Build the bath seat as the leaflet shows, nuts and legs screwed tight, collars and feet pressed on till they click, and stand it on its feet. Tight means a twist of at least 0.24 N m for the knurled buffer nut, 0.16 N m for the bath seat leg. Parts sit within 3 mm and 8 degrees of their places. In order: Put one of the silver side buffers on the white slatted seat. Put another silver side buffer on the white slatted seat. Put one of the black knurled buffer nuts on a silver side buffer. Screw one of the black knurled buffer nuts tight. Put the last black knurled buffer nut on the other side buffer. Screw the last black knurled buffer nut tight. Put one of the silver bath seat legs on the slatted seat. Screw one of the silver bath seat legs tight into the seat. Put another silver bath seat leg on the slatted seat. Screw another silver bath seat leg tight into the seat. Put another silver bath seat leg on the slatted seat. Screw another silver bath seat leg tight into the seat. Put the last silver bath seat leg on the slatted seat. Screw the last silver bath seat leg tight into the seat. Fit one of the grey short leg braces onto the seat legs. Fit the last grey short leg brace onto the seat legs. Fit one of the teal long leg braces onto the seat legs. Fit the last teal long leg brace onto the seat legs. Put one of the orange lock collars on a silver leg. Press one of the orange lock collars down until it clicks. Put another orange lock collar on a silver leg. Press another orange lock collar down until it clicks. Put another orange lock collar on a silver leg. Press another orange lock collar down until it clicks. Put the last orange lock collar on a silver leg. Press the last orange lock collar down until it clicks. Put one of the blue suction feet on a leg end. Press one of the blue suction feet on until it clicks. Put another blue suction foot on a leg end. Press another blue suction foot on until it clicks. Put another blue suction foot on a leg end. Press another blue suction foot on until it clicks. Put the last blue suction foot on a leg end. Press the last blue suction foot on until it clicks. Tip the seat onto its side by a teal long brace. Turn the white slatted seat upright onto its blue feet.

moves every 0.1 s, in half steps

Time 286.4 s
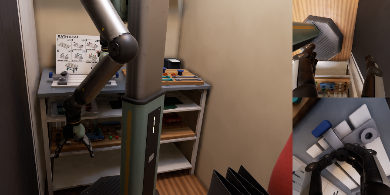C521 R436609647500600500458500409029t500478644i523517645m500525646r477517645e500505664 L428658481499600498404498471126t500576645i523426647m500426647r477426647e481534450

R508504499502616500500
R508504499500618500500
R508504497500616500500
R506504497502618500500e504508497
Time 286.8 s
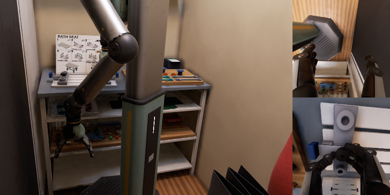C521 R436609647500600499404499473029t500478644i523517645m500525646r477517645e502507663 L427658481499600498404498471126t500576645i523426647m500426647r477426647e481534450

R506504497502616500500
R506504497502614500500
R506504497500614498500
R506504497500614498500
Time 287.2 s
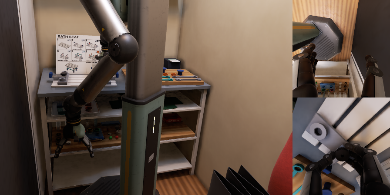C521 R436609647500600500417500556029t500478644i523517645m500525646r477517645e502509662 L428658481499600498404498471126t500576645i523426647m500426647r477426647e481534450

R503504495502608500500
R504504497502568500500
R506504497500524500500
hold
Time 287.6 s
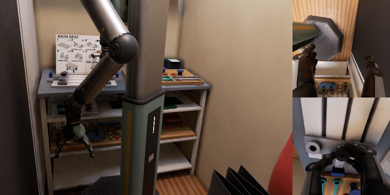C521 R436609646499600500455499590029t500478644i523517645m500525646r477517645e503511661 L428658481499600498404498471126t500576645i523426647m500426647r477426647e481534450

hold
R502498498500500500500
hold
hold
